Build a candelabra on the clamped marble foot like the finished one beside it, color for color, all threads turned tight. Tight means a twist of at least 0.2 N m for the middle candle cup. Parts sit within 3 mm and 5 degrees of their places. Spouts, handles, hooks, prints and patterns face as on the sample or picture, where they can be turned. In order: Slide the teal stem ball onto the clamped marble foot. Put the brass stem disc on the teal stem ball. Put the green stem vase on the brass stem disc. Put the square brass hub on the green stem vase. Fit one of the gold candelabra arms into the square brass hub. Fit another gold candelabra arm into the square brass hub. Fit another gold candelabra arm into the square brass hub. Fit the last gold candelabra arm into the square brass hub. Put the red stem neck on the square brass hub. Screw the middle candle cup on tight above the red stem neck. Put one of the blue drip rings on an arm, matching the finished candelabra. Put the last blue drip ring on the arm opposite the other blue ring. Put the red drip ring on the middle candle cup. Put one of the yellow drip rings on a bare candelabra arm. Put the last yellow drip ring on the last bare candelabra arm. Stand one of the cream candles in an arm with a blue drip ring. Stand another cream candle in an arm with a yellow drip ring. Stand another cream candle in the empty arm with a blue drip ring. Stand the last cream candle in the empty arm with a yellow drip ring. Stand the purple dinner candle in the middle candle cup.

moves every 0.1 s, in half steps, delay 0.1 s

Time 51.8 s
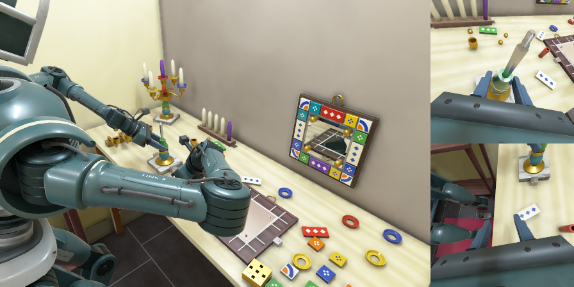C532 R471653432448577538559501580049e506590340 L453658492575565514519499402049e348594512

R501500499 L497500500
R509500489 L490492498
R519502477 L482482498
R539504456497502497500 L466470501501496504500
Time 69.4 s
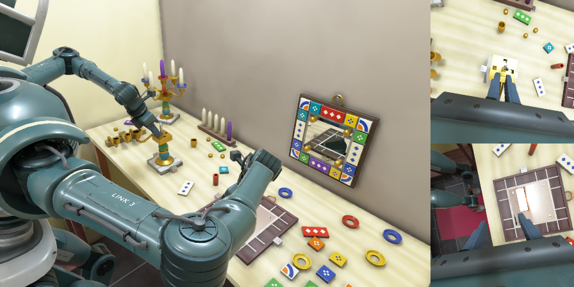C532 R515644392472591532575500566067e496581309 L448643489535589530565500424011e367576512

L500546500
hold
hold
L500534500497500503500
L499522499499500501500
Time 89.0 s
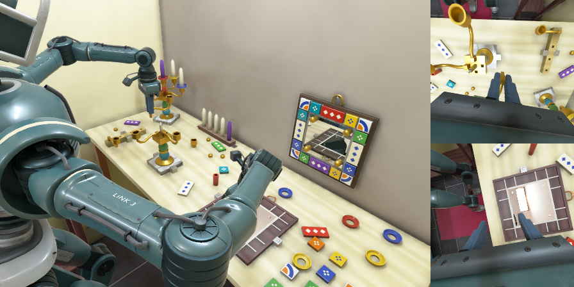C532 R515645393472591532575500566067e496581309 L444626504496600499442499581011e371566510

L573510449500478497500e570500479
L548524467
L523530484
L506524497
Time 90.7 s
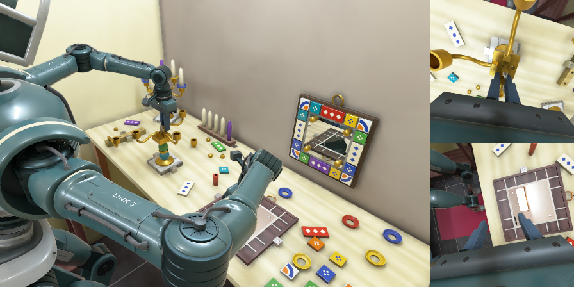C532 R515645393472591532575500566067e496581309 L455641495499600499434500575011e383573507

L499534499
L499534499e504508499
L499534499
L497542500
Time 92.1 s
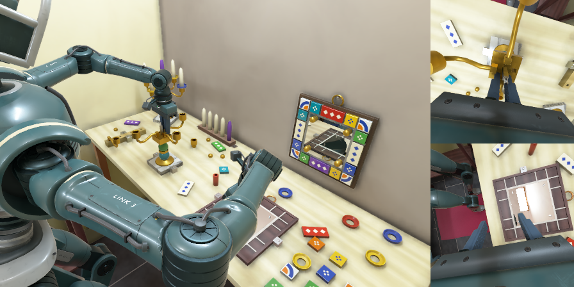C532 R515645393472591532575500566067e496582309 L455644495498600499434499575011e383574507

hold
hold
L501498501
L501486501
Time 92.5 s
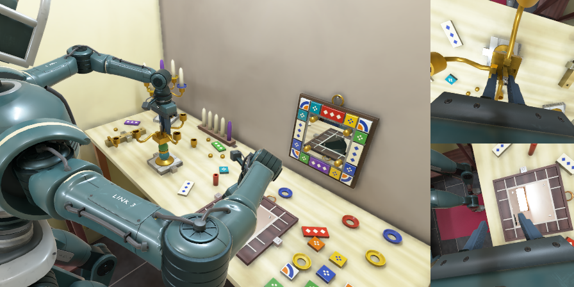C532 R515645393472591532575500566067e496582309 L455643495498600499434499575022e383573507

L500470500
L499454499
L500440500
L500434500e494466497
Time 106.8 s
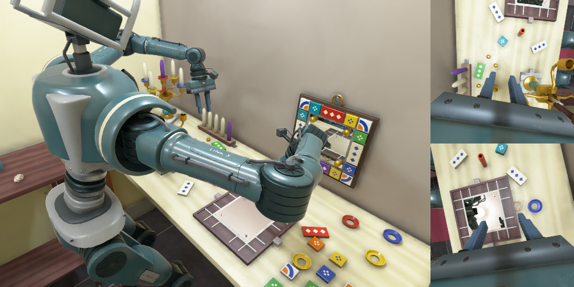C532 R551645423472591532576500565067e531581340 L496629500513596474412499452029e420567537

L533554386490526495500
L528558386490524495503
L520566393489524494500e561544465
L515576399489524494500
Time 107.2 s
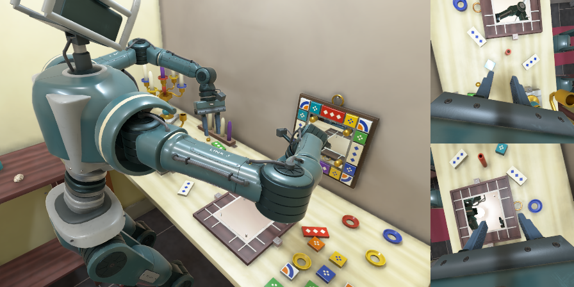C532 R551645423472591532576500565067e531581340 L503641475510593465405499470037e435576530

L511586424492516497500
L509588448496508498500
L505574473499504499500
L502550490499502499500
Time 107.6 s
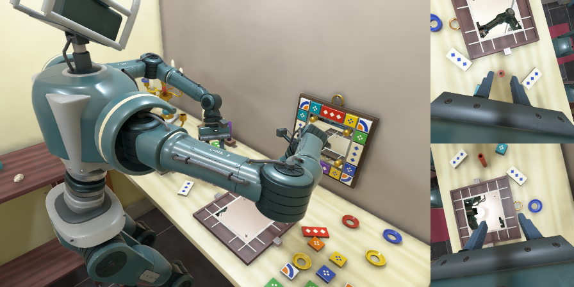C532 R551645423472591532576500565067e531581340 L505660459507591459402499481037e443588523

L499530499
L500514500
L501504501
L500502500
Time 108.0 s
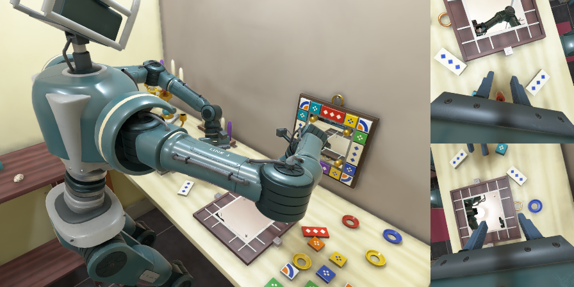C532 R551645423472591532576500565067e531581340 L505665459508591458402500481037e443591523

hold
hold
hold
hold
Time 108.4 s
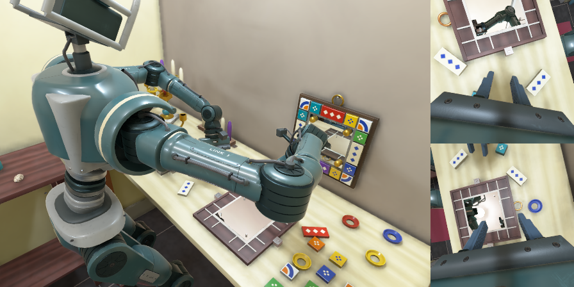C532 R551645423472591532576500565067e531581340 L505666459508591458402500481037e443591523

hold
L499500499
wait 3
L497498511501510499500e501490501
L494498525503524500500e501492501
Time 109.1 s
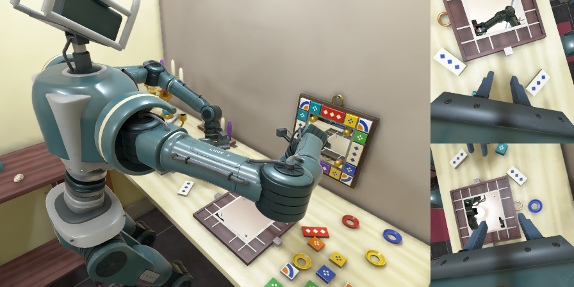C532 R551645423472591532576500565067e531581340 L505666459507591458402500482037e443590523

L489496541506548500500
L483492552506572500500
L477488560504590502500
L472486564500598503500
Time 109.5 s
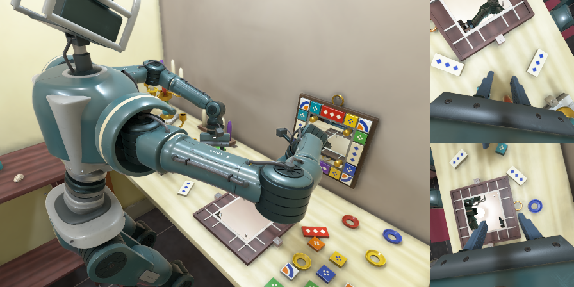C532 R551645423472591532576500565067e531582339 L502664469491592462403500524037e444591522

L473488559496588504500e518494484
L479492547494568503500
L485504533496540501500
L491518522499516501500
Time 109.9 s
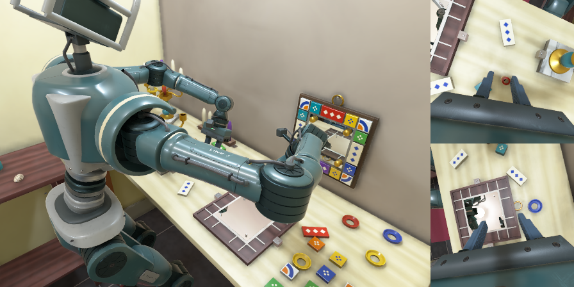C532 R551645423472591532576500565067e531581340 L497662480469591471432500573037e446590520

L497520511
L498512504
L500506500
hold
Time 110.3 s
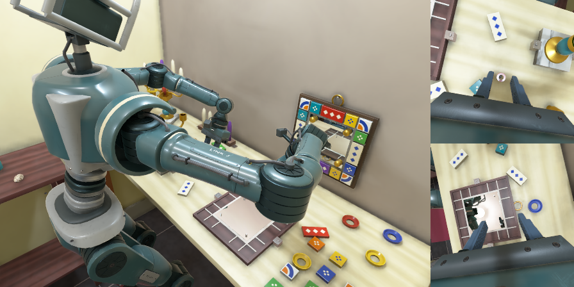C532 R551645423472591532576500565067e531581340 L496665482468590472434500575037e446592520

hold
hold
L499516499
L500534497
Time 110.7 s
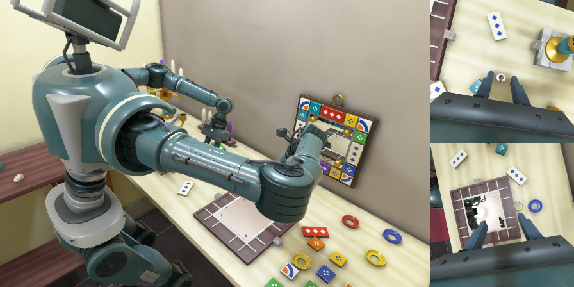C532 R551645423472591532576500565067e531581340 L496667482468591472434500575037e446593520

L500540497
L500532500
L499518501
L500506500
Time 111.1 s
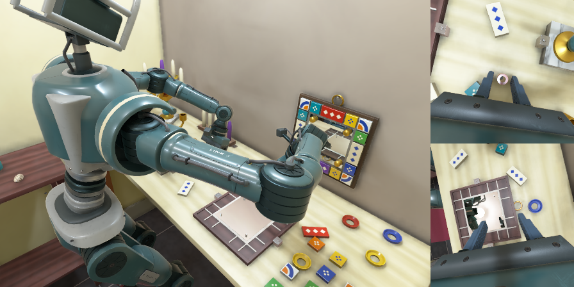C532 R551645423472591532576500565067e531581340 L496673482468590472434500575037e446597518

hold
L500500500500500500479
hold
hold
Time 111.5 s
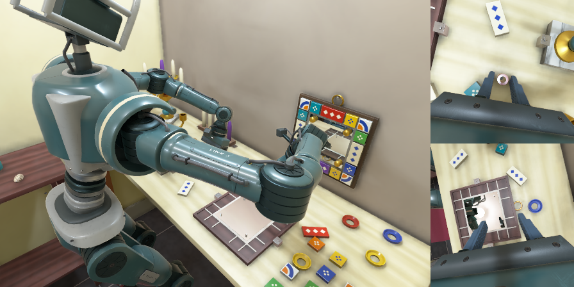C532 R551645423472591532576500565067e531581340 L496674482468590472434500575025e446597518

hold
hold
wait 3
L500486500
L500468500
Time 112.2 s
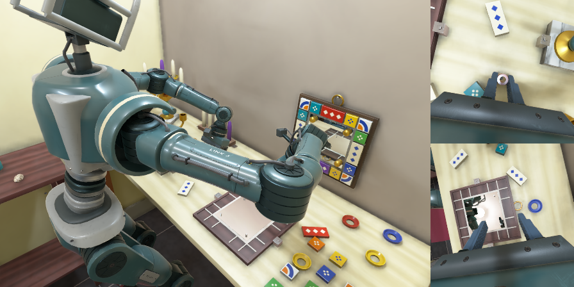C532 R551645423472591532576500565067e531581340 L496673482468590472434500575021e446597518

L494438503500504500500e494460517
L486414502500510500500e491442522
L470396506500518500500
L454390510500526503500
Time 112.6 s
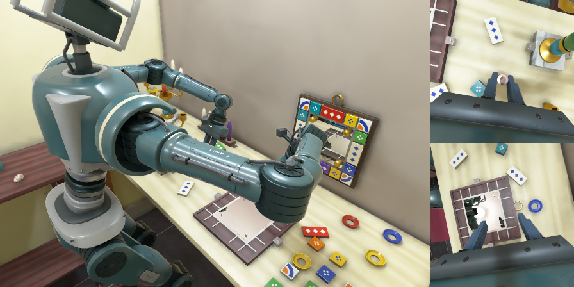C532 R551645423472591532576501565067e531581340 L492655483466591475440500580021e443585523

L442390514500532503500
L432396515500532500500
L420404517500532500500e449442534
L413410518500532503500e442444532
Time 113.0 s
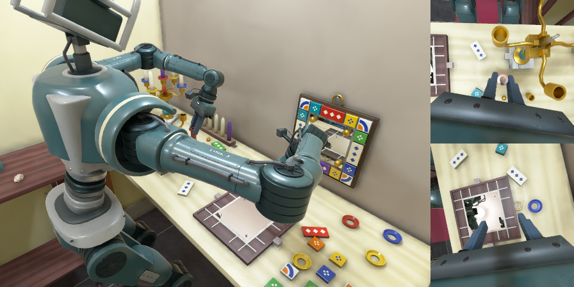C532 R551645423472591532576500565067e531581340 L478633486462591484460500592021e433573531

L406420520500532503500e434452532
L402432521500530503500
L407450521500520503500
L422472516499508501500
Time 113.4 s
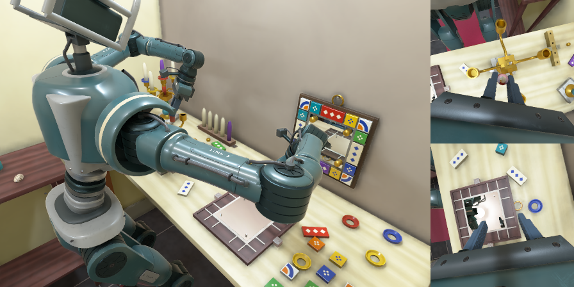C532 R551645423472591532576500565067e531581340 L458618490459591492479499598021e418564537

L450498508499502501500
L474514505
L491518503
L499514501
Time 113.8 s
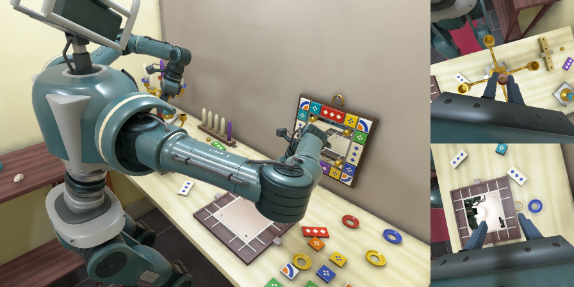C532 R551645423472591532576500565067e531581340 L451619492458590492480500598021e412566540

hold
hold
hold
L501510499
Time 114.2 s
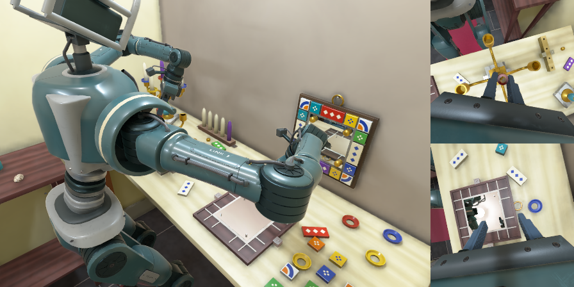C532 R551645423472591532576500565067e531581340 L451620492458590492480500598021e412566540

L501518499
L500522500
L500522500
L500520500
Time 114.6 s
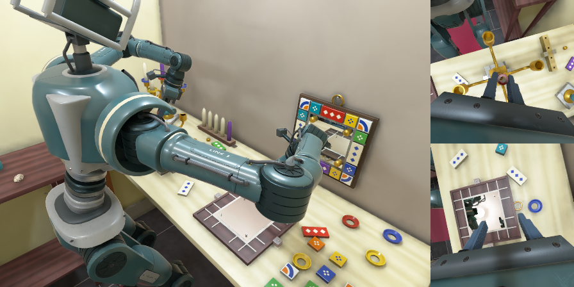C532 R551645423472591532576500565067e531581340 L451624492458590492480500598021e413568540

L500522500
L500526500
L500532500
L500538500e507516499
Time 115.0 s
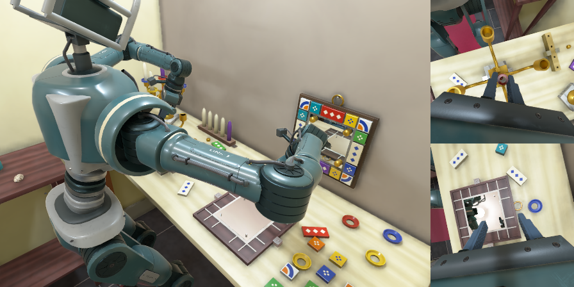C532 R551645423472591532576500565067e531581340 L451630492458590492480500598021e413571540

L500542500e507516499
L500532500e503510500
L500518500
hold
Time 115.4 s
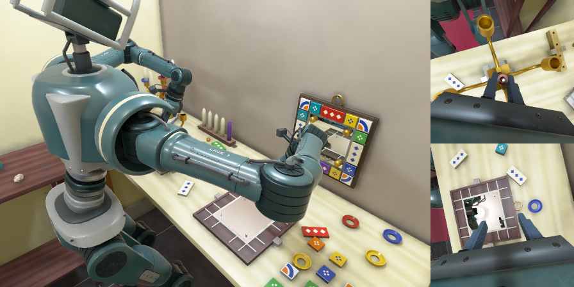C532 R551645423472591532576500565067e531581340 L451636492458590492480500598021e414574540

hold
hold
L500500500
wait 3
L500500500500500500510
hold
hold
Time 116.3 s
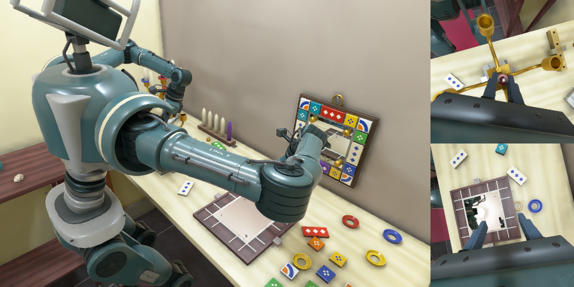C532 R551645423472591532576500565067e531581340 L451636492458590492480500598028e414574540

hold
L501496501
L506484500
L513466502
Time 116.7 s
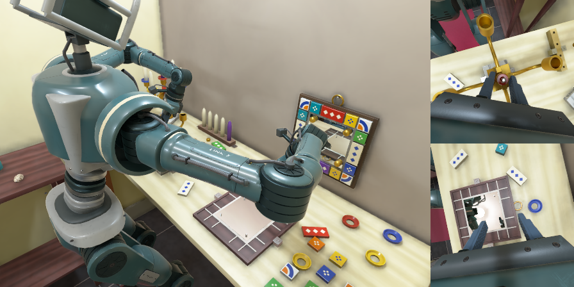C532 R551645423472591532576500565067e531581340 L451636492458590492480500598031e414573540

L524444508500494500500
L536428515502482496500
L547424527503464492500
L555436541505450487504
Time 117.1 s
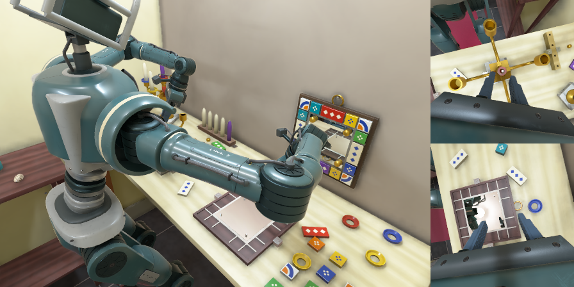C532 R551645423472591532576500565067e531581340 L457623494461591489471500596031e414567539

L558466556508444485500e477476502
L559498566510438485510
L554532572513432485500
L546562572515428486504
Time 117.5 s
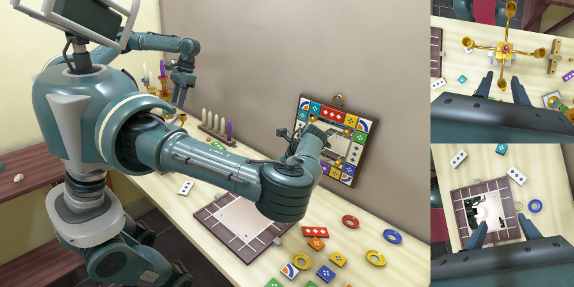C532 R551645423472591532576500565067e531581340 L470618507478596481432499574041e410565540

L539580565517428489500
L531592556520426489500
L524598546520426492500e494528505
L516600537520430495500e504522502
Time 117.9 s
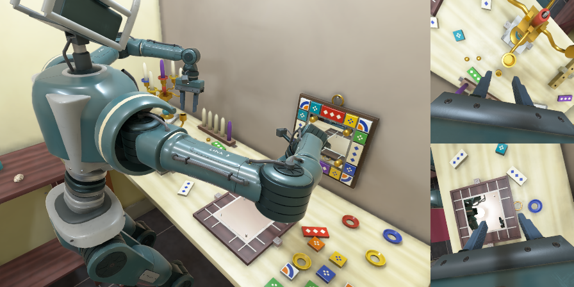C532 R551645423472591532576500565067e531581340 L478635520495599487404499527045e407571542

L512600530520436498500
L508596523516450499500
L504592513508470500500
L501580507506486500500
